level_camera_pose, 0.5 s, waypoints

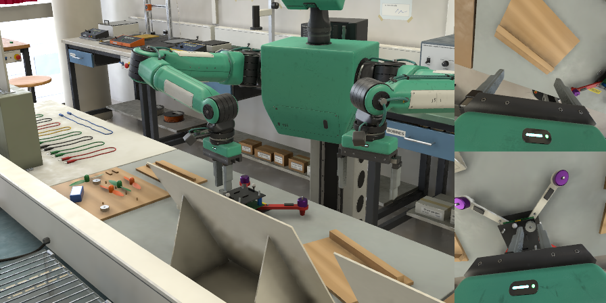R -32 589 1413, 0 100 0, -61 0 80, 30. L 294 509 1171, 0 100 0, -79 0 61, 110. Base. Camera 680, -1 33 94, 100 4 0
R492647603500600500439500580030 L573627543500600500421500561110 B500500500

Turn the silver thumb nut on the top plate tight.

R492650603500600500402500478030
